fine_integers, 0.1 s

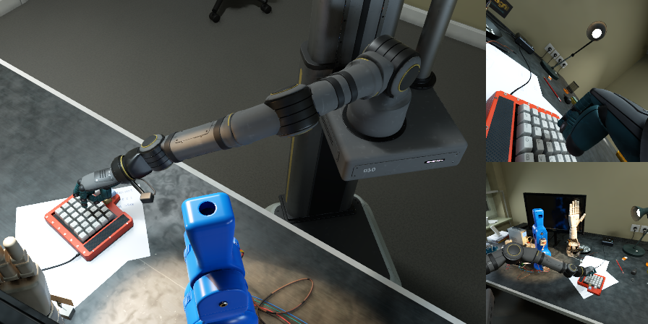R 120 -686 810, 2 -45 -89, 4 -89 45, 0, tips 18 37 68, 14 41 105, 5 37 63. Camera 839 -455 1753, -63 11 -77, 17 98 0
12047,-68586,81005,26708,552,115,0,1809,3665,6757,1436,4055,10471,534,3657,6270

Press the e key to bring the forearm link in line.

11985,-66576,85979,26726,549,104,0,1894,3760,6761,1473,3956,10453,532,3657,6258
